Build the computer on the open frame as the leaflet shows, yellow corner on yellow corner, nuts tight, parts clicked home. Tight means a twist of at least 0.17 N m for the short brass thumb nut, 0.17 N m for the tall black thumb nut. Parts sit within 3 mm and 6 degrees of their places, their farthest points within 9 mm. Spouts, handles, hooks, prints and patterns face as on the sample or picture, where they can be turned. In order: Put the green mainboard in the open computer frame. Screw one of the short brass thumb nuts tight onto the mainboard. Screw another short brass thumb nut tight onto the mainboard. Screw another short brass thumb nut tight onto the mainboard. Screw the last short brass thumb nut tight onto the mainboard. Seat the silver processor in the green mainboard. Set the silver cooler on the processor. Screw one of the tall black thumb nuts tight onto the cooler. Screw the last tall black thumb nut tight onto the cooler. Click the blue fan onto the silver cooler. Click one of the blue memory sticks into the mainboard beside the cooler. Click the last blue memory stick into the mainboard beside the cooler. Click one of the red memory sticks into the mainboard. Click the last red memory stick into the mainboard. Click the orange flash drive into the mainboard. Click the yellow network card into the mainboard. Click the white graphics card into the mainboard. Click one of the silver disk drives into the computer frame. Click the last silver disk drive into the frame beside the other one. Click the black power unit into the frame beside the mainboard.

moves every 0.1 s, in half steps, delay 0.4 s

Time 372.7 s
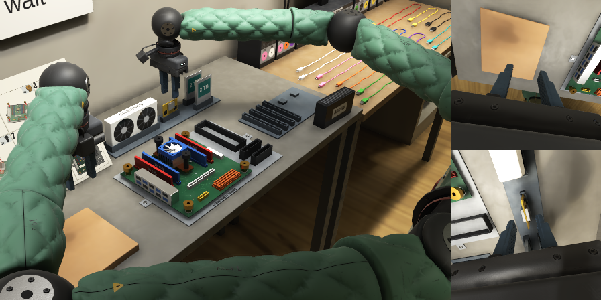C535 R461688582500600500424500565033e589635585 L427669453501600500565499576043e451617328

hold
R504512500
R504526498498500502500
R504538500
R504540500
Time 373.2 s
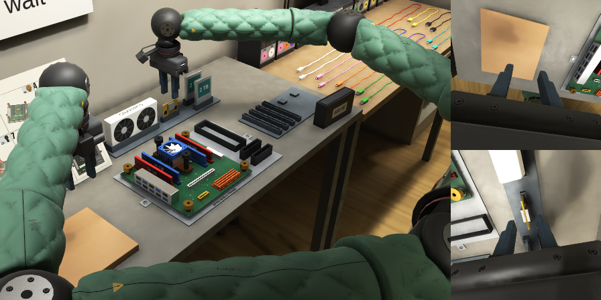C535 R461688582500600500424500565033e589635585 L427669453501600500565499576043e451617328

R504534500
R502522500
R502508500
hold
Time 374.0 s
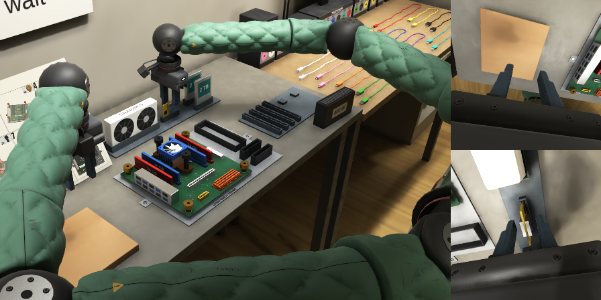C535 R461699582500600499424500565033e589641585 L427669453501600500565499576043e451617328

hold
hold
R504496498500500500500
hold
hold
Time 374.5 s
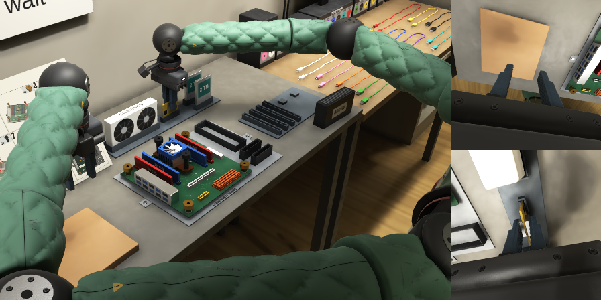C535 R461700582500600500424500565013e589641585 L427669453501600500565499576043e451617328

hold
R504476498
R504452498
R504426498
R506410496
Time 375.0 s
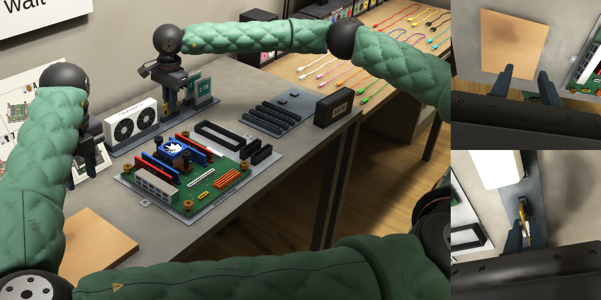C535 R461699582499600500424499565012e589640585 L427669453500600500565499576043e451617328

R506402488
R508400478
R515414454
R523432430
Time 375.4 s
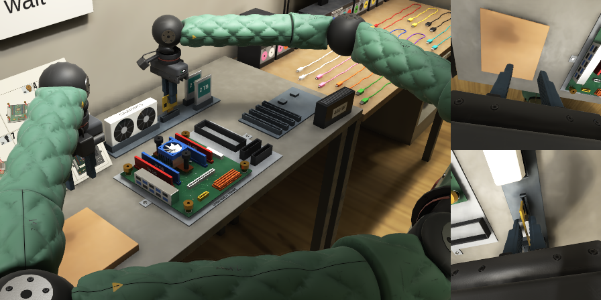C535 R461691582500600500424500565012e589636585 L427669453501600500565500576043e451617328

R528454412
R530472407
R530488403e488496494
R530496401
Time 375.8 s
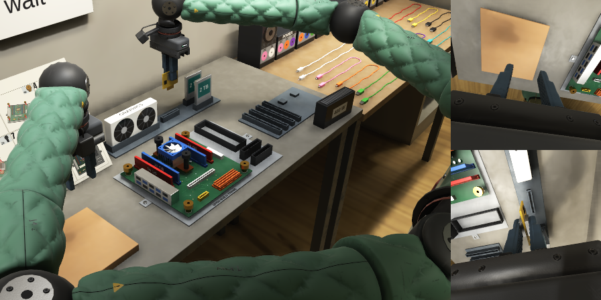C535 R463670576500600500424500565012e590627585 L427669453501600500565499576043e451617328

R532502399
R532506399
R530510401
R530514399
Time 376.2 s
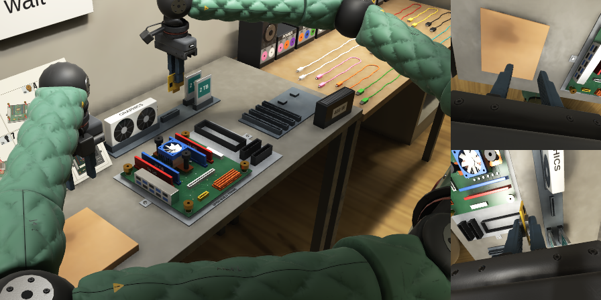C535 R469664556500600500424499565012e592624586 L427669453501600500565499576043e451617328

R530518405
R532524403
R530526405
R530530405
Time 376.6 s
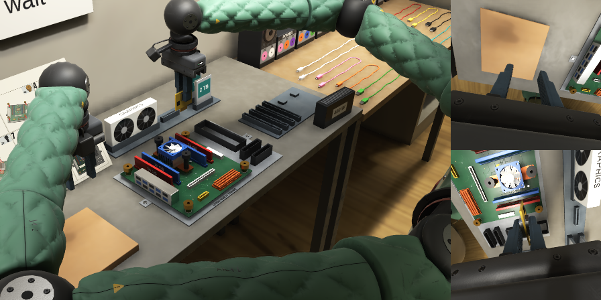C535 R475666534500600500424500565012e591624585 L427669453501600500565499576043e451617328

R528536408e466518483
R526544414
R525554418
R523560430
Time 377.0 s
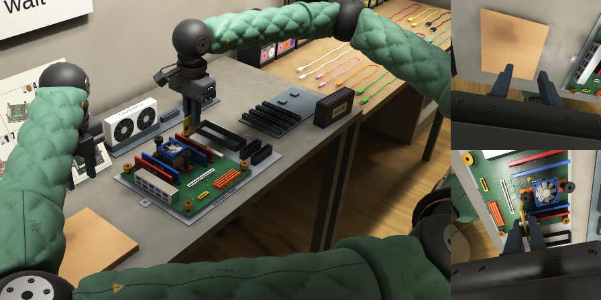C535 R481670515500600500424500565012e586627583 L427669453501600500565499576043e451617328

R517554454
R510542478
R506522492
R502504498
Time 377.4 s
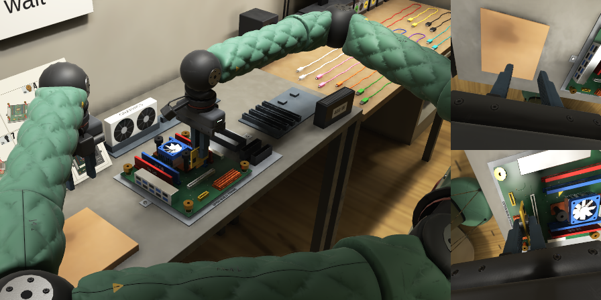C535 R487682493500600500424500565012e579631579 L427669453501600500565499576043e451617328

hold
hold
hold
R504502502
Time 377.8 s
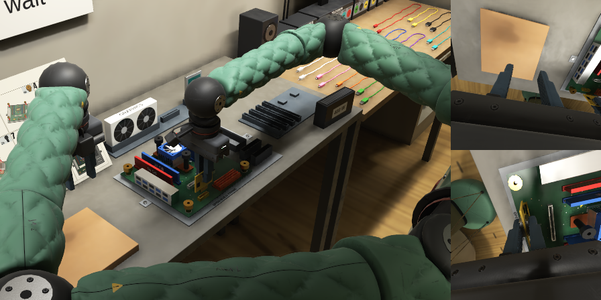C535 R489691487500600500424500565012e577636578 L427669453501600500565500576043e451617329

R504506502
R502508500
R502508500
R502510500
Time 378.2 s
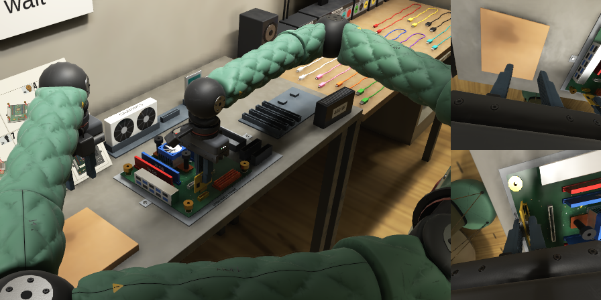C535 R489691486500600500424500565012e576636578 L427669453501600500565499576043e451617328

R504508500
R504508500
hold
hold
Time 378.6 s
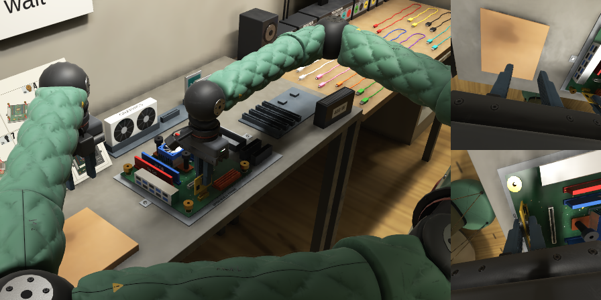C535 R489694487500600500424500565012e576637578 L427669453501600500565500576043e451617328

hold
R502504500
R502508500
R502512500
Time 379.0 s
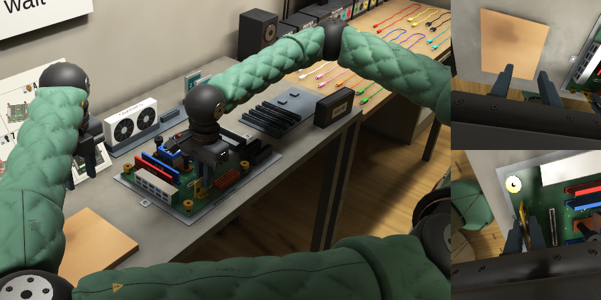C535 R489696487500600500424500565012e576638578 L427669453500600500565500576043e451617328

R502514500
R502518500
R502522500
R502526500
R502528500
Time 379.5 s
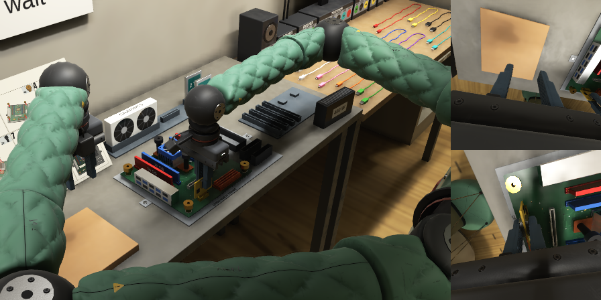C535 R489696487500600500424500565012e576639578 L427669453500600500565500576043e451617329

R502530500
R502528498
R502530498
hold
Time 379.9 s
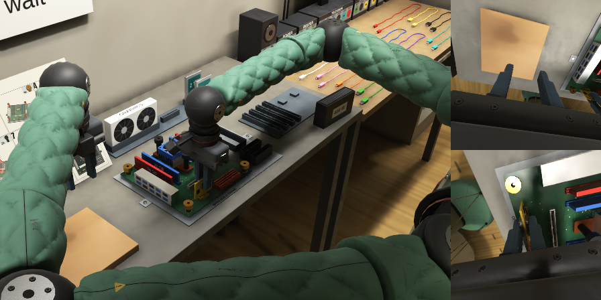C535 R489697487500600500424500565012e576639578 L427669453500600500565500576043e451617329

hold
R502522500
R504514500
R504506500
